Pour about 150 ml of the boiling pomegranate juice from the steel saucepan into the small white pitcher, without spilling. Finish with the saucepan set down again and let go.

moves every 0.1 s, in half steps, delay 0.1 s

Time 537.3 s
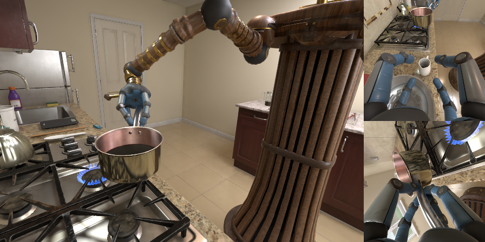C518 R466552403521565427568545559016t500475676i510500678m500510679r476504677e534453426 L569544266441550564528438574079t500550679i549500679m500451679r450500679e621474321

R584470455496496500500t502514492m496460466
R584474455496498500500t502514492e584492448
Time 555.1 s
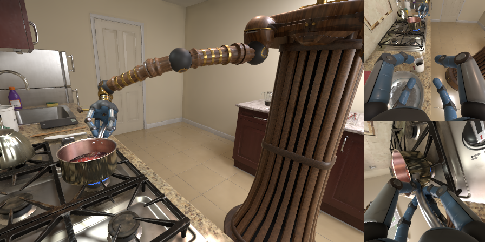C518 R419575428517563424562553558017t500472678i508499677m498509678r474501679e503493465 L587526263441550564528438574079t500550679i549500679m500451679r450500679e631456318

R505492503t502518490
Rt502518490
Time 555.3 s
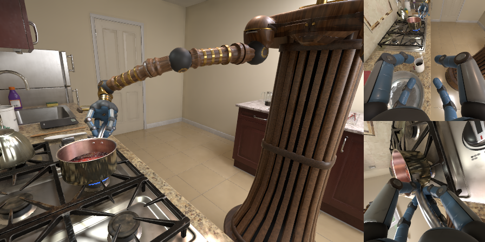C518 R419575428517563424562552558017t500472678i508499677m498509678r474501679e504493464 L587525263441550564528438574079t500550679i549500679m500451679r450500679e631456318

Rt502518490
R503492502491500500500i461494464m503461464
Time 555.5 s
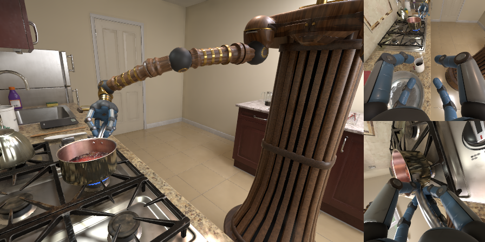C518 R419575428517563424563552558017t500472678i508499677m498509678r474501679e504492464 L587525263441550564528438574079t500550679i549500679m500451679r450500679e631456318

R505490503i462494464
Rm502462464
